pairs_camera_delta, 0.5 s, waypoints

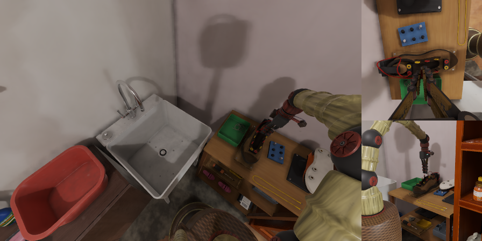R 504 66 763, 2 56 83, -62 65 -43, 5. Base. Head 39 54. Camera 841, 0 -58 -81

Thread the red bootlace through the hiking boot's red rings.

position x=-1 y=-1 z=-4 rotation rx=-0.5 ry=-0.4 rz=+0.3 grip=-4 | base forward=+0 left=+0 turn_left=+0.0 | head pan=-0.1 tilt=+0.0
